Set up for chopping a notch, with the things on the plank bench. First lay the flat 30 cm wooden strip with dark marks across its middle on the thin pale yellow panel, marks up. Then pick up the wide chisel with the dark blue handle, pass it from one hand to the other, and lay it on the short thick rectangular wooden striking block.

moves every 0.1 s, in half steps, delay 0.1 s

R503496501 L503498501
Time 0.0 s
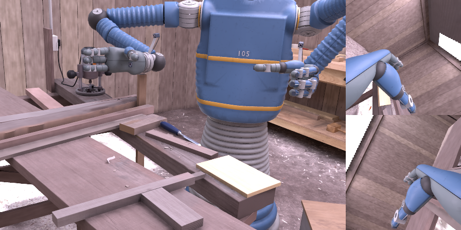C518 R445559608492488401400502508154t526483696i537667699m507668700r478668694e411534733 L591559564410494457456502590154t526517696i537333699m507332700r478331694e691482614

Ri499500500m500497500
Ri496500500m500469498r500484502
Ri493500499m501430477r500434490
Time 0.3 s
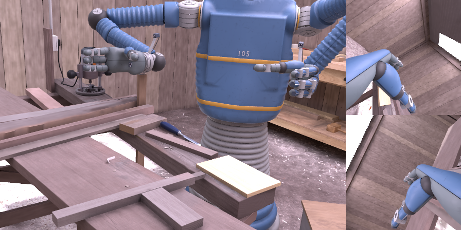C518 R445559608492488401400502508154t526483696i537667698m507666700r478668694e411534733 L591559564410494457456502590154t526517696i537333699m507332700r478331694e691482614

Ri491500499m503414440r502406454 L503496503
Rm503438433r504420417
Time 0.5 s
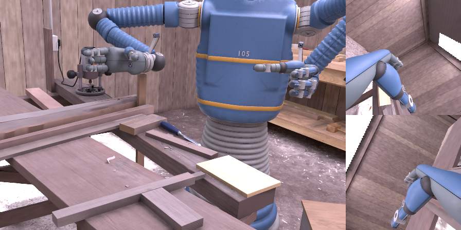C518 R445559608492488401400502508141t526483696i533666698m507632695r478644695e411534733 L591559564410494457456502590154t526517696i537333699m507332700r478331694e691482614

Rm503474452r504463426
Rm501494481
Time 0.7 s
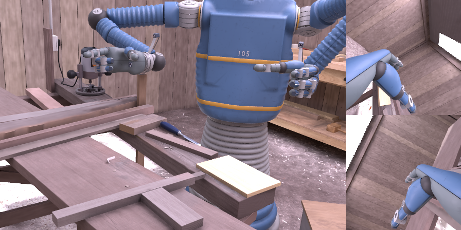C518 R445559608492488401400502508113t526482696i528667697m509576645r480572648e411534733 L591559564410494457456502590154t526517696i537333699m507332700r478331694e691481614

Rm500498490r500500488
Rm500499492
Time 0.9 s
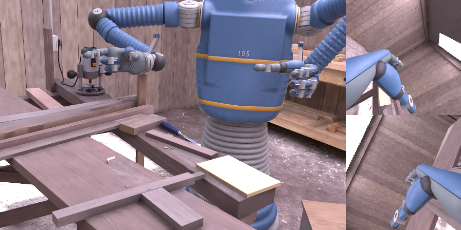C518 R445559608492488401400502508110t526482696i527667697m511571627r482565610e411534733 L592559564410494457456502590154t526517696i537333699m507332700r478331694e691481614

hold
Rm500500498 Li499500500m500506500r500501500
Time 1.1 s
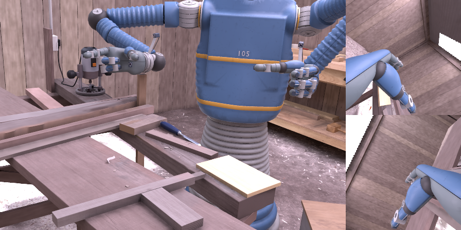C518 R445559608492488401400502508110t526482696i527667697m510570621r481564607e411534733 L592559564410494457456502590154t526517696i537333699m507332700r478331694e691481614

Li496500500m500537495r500525502
Li492500499m501580467r500568487
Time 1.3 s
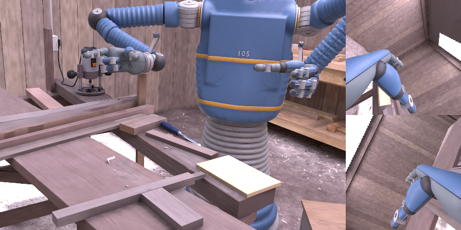C518 R445559608492488401400502508110t526482696i527667697m510570620r481564607e411534733 L592559564410494457456502590154t526517696i537333698m507333700r478332694e691481614

Li491500499m503582438r503597443
Lm504552433r504574417
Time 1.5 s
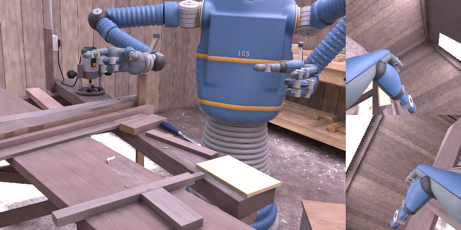C518 R445559608492488401400502508110t526482696i527667697m510570620r481564607e411534733 L592559564410494457457502590137t526517696i533333698m507375692r478362694e691481614

Lm503520459r504532430
Lm501505486
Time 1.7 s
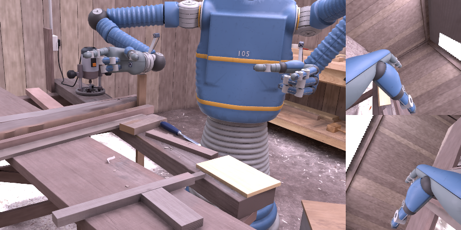C518 R445559608492488401400502508110t526482696i527667697m510570620r481564607e411534733 L592559564410494457457502590112t526518696i527333697m510426633r481435626e691481614

Lm500503491
Lr500500498
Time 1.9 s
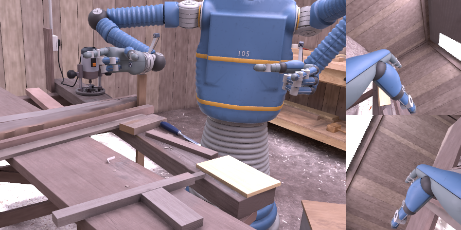C518 R445559608492488401400502508110t526482696i527667697m510570620r481564607e411534733 L592559564410494457456502590111t527518696i527333697m511429626r482436608e691481614

hold
L501498502t500497501i500511502
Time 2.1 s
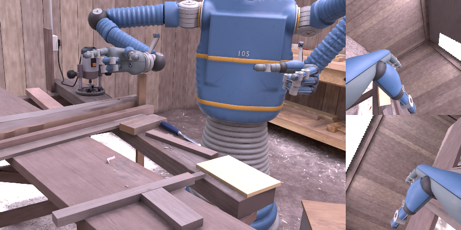C518 R445559608492488401400502508110t526482696i527667697m510570620r481564607e411534733 L592559564410494457456502590110t527518696i527333697m511430620r482436607e691481614

L494502502499502494500t500489502i500519502
L486506502497504488500t500489502i500517502
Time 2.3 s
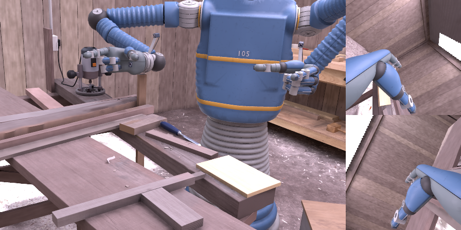C518 R445559608492488401400502508110t526482696i527667697m510570620r481564607e411534733 L591559564410494457456502590108t527517696i527336698m511430620r482436607e691481614

L475512502497506477500t500489500i500513500
L463516500496508469500t500490500i500512500
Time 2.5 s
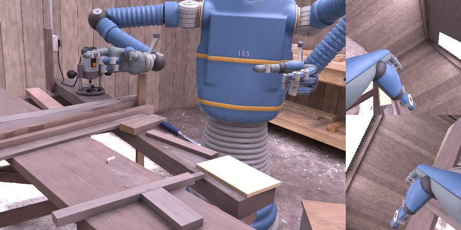C518 R445559608492488401400502508110t526482696i527667697m510570620r481564607e411534733 L590560564410496458457503590092t527508698i527351700m511430620r482436607e690481614

L454520500494512461500t500490500i500511500
L448522500495512457500t500488500i500512500
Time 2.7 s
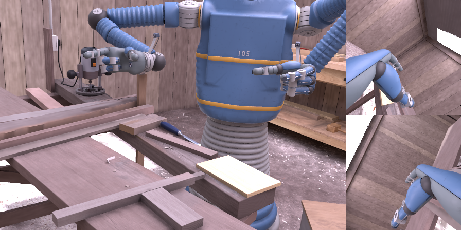C518 R445559608492488401400502508110t526482696i527667697m510570620r481564607e411534733 L586562564408505460461509592080t527501698i527360700m511430620r482436607e684476615

L446524501496512454500t500489500i500512500
R503496503 L444526502496512454500t500490500i500511500
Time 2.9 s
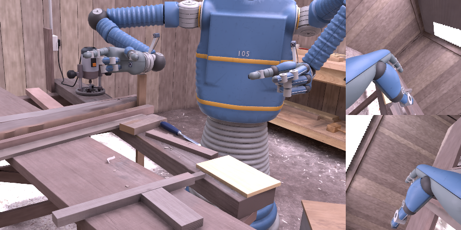C518 R445559608492488401400502508110t526482696i527667697m510570620r481564607e411534733 L583564564408513463465514593072t527496698i527365700m511430620r482436607e682474616

L444526502496512454500t500490500i500512500
L442526501494512455500t500490500i500511500
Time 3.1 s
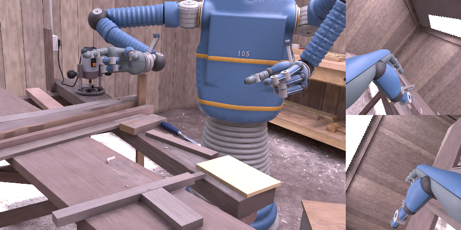C518 R445559608492488401400502508110t526482696i527667697m510570620r481564607e411534733 L578567564409525466471520594062t527489698i527373700m511430620r482436607e675469617

L442526503495512452500t500490500i500505500e396442536
L442524501495512452500t500490500i500504500e390444542
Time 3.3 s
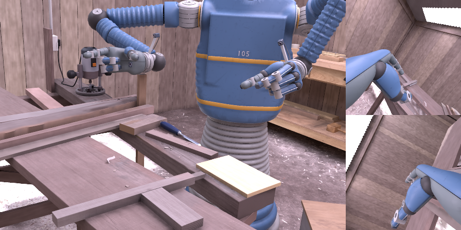C518 R445559608492488401400502508110t526482696i527667697m510570620r481564607e411534733 L573571564412536470478525594052t527483698i527380700m511430620r482436607e668464620

L442524503495512452500t500490500e388446548
L441526503493512453500t500501500i500501500e387454550
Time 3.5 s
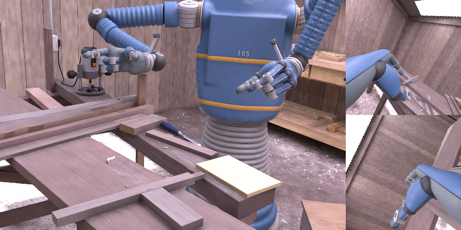C518 R445559608492488401400502508110t526482696i527667697m510570620r481564607e411534733 L568574564416547472485529594045t527477698i527381700m511430619r482436607e660459623

L440526502493512453500t500495499i500508499m500500498r500500498e382460554
L438526502494512455500i499501500m500499500r500500499e377466559
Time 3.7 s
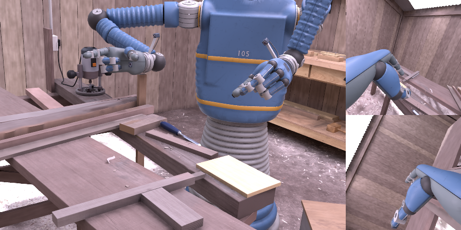C518 R445559608492488401400502508110t526482696i527667697m510570620r481564607e411534733 L563577565422558475493532594040t527472698i527383700m511430619r482436607e651455627

L438526502494512455500t500491499i500505499m500499500r500500499
L439526504494512455500t500496500i500497500m500499502r500500501e388482558
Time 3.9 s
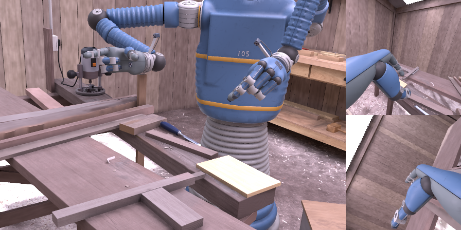C518 R445559608492488401400502508110t526482696i527667697m510570620r481564607e411534733 L556581565432569477503534594036t527470697i527385700m511430618r482436606e637450634

L439528504493512453500i500498500m500500501e409490547
L438528502493512453500e427500538
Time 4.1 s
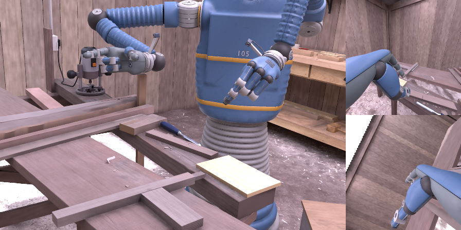C518 R445559608492488401400502508110t526482696i527667697m510570620r481564607e411534733 L553583565438576478510535593033t527467697i527386699m511430619r482436606e632449637

L436528503493512453500i499499500e427506533
L436528503492512456500e420512536
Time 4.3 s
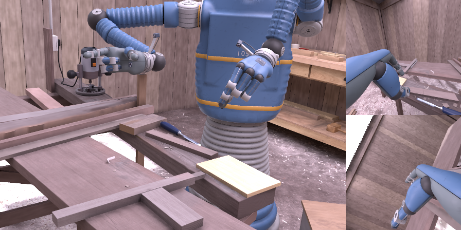C518 R445559608492488401400502508110t526482696i527667697m510570620r481564607e411534733 L548587565449583479518534592034t527467698i527384700m511430620r482436607e626448640

L433528507492514456500e409518541
L435530506492514456500e399524549
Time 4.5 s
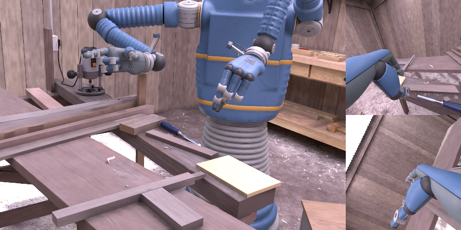C518 R445559608492488401400502508110t526482696i527667697m510570620r481564607e411534733 L543590565460589479526533591034t527467698i527383700m511430620r482436607e621449643

L440528506494512459500e406530544
L448524505493510464500e430532525
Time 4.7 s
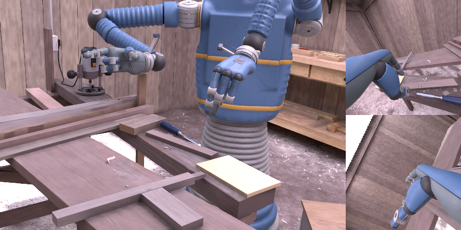C518 R445559608492488401400502508110t526482696i527667697m510570620r481564607e411534733 L538593565471593479534530589034t527467698i527383700m511430620r482436607e613450647

L452520505493510468500e459536500
L456520504492510471500e478540479
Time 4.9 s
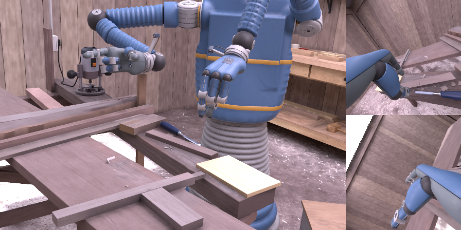C518 R445559608492488401400502508110t526482696i527667697m510570620r481564607e411534733 L533596565482596479540527587034t527467698i527383700m511430620r482436607e606452651

L454522504494510470500e486544467
L454524504494510470500e488550462
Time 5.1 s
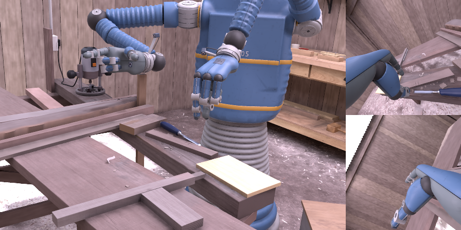C518 R445559608492488401400502508110t526482696i527667697m510570620r481564607e411534733 L530598565490597478545524586034t527467698i527383700m511430620r482436607e604454651

L452524505494510470500e489558455
L452526505496510469500e489566453
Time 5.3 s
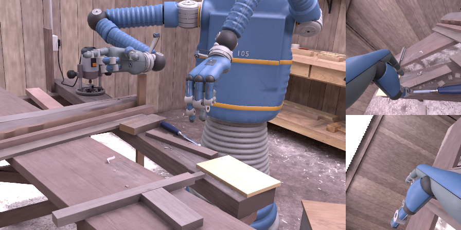C518 R445559608492488401400502508110t526482696i527667697m510570620r481564607e411534733 L526600565499597477550521584034t527467698i527383700m511430620r482436607e603457648

L450528506495512467500e488578446
L448528505494512466500e486594441
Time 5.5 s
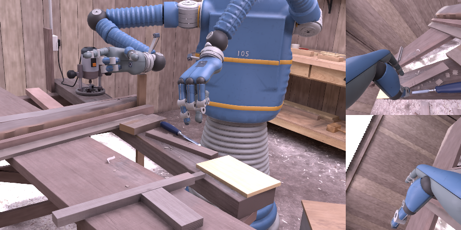C518 R445559608492488401400502508110t526482696i527667697m510570620r481564607e411534733 L522603565507597475554517583034t527467698i527383700m511430620r482436607e602461645

L449530507494514466500e484604442
L454526504493512468500e484606448
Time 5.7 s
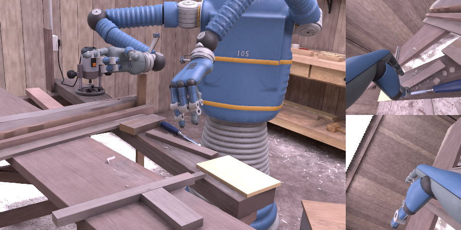C518 R445559608492488401400502508110t526482696i527667697m510570620r481564607e411534733 L518605566517595474558512581034t527467698i527383700m511430620r482436607e601468641

L463522505496510476500e486596458
L473516503497508482500e490584465
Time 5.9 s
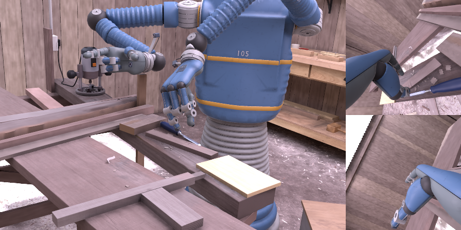C518 R445559608492488401400502508110t526482696i527667697m510570620r481564607e411534733 L514608566529592472562505578034t527467698i527383700m511430620r482436607e599480635

L484508503498506490500e492560477
Le496540484
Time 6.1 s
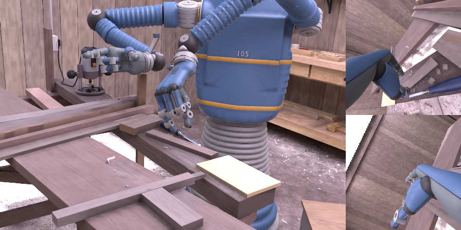C518 R445559608492488401400502508110t526482696i527667697m510570620r481564607e411534733 L512609566532590471563502577034t527467698i527383700m511430620r482436607e599483634

hold
L503498501
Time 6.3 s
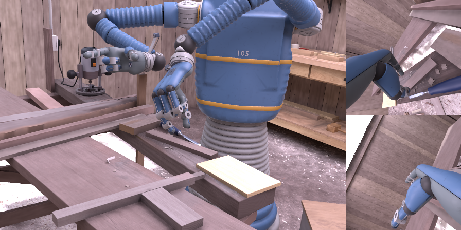C518 R445559608492488401400502508110t526482696i527667697m510570620r481564607e411534733 L511610566534589470564501577034t527467698i527383700m511430620r482436607e599486632

hold
hold
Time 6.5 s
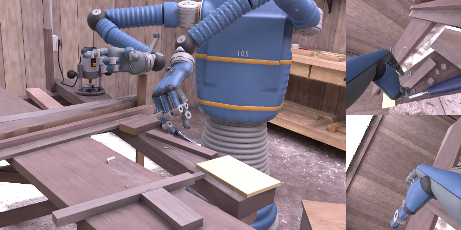C518 R445559608492488401400502508110t526482696i527667697m510570620r481564607e411534733 L511610566534589470565502576034t527467698i527383700m511430620r482436607e599486632

hold
L503496503
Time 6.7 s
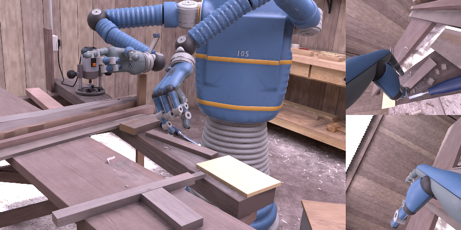C518 R445559608492488401400502508110t526482696i527667697m510570620r481564607e411534733 L511610566533589470565502576034t527467698i527383700m511430620r482436607e599486632

L504494505
L506492504
hold
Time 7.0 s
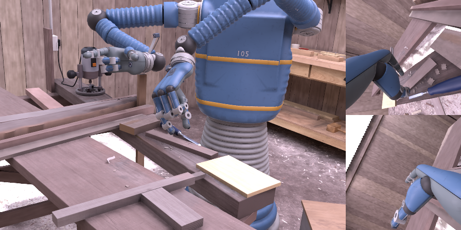C518 R445559608492488401400502508110t526482696i527667697m510570620r481564607e411534733 L511610566533589470565502576034t527467698i527383700m511430620r482436607e599486632

hold
hold
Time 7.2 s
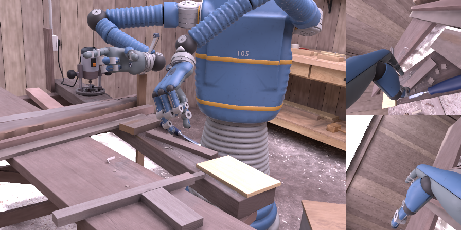C518 R445559608492488401400502508110t526482696i527667697m510570620r481564607e411534733 L511610566533589470565502576034t527467698i527383700m511430620r482436607e600485632

hold
hold
hold
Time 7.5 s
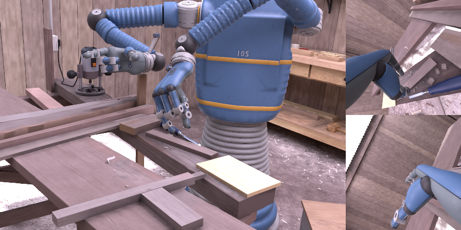C518 R445559608492488401400502508110t526482696i527667697m510570620r481564607e411534733 L511610566533589470565502576034t527467698i527383700m511430620r482436607e600485632

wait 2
L489514509t500498500i500501500e487544490
L475532517t500493499i500507499m500500497r500500497e483576481
L473550518t500497500i500503500m500500499r500500499e482590479
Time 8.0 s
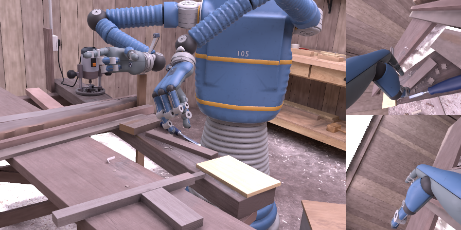C518 R445559608492488401400502508110t526482696i527667697m510570620r481564607e411534733 L511610566533589470565502576034t527467698i527383700m511430620r482436607e600486632

L481554512t500491499i501509499m500500497r500499497e486586482
L494548507498500501500t500503501i500498501m500500502r500500502e494578481
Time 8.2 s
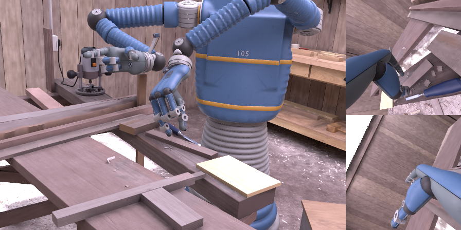C518 R445559608492488401400502508110t526482696i527667697m510570620r481564607e411534733 L508614568534589470564501577028t527462697i527387699m511430617r482435605e599493630

L500540504e504572479
L504526505e506556482
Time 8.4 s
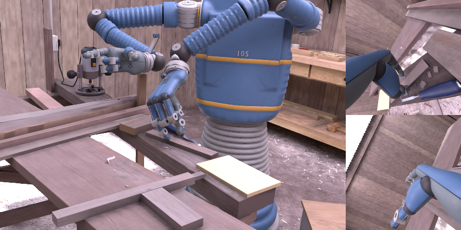C518 R445559608492488401400502508110t526482696i527667697m510570620r481564607e411534733 L506619568534589470564501577024t527460697i528390699m511430617r482435604e598498628

hold
hold
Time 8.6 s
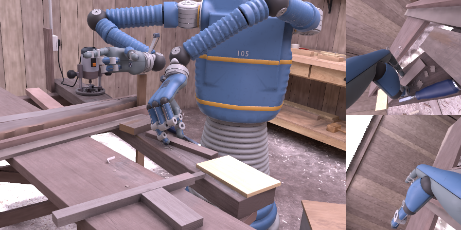C518 R445559608492488401400502508110t526482696i527667697m510570620r481564607e411534733 L506622568534589470564501577031t526465698i527385700m511430619r482436607e599502626

hold
hold
